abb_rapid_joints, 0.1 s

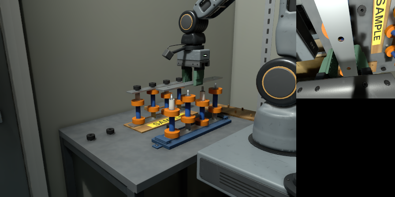R joints -2 -8 133 0 55 -88, 349 10 1036, 0 0 -100, 100 0 0, 35. Torso joints 506. Base. Camera -170 634 1182, 75 -62 -25, -64 -77 -3
MoveAbsJ [-2.0,-8.3,132.9,0.0,55.4,-88.2], vmax, fine, tool0;
g_MoveTo 35.2;
Set_torso [506.0];
Set_base [0.0,0.0,0.0];

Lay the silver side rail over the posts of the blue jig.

MoveAbsJ [-2.5,-10.3,135.3,0.0,55.1,-87.7], vmax, fine, tool0;
g_MoveTo 0.1;
Set_base [0.1,0.0,0.0];
